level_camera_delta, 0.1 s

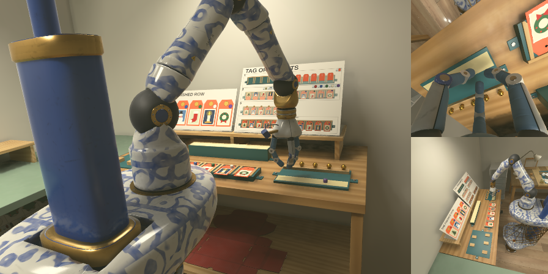R 235 338 925, 0 100 0, -5 0 100, 21, tips 0 -19 147, 16 9 146, -16 9 147. Base. Camera 1248, -2 24 97, 100 9 0

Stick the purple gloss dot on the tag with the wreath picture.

R546502473500500499499t500500500i500500500m500500500 B500500500
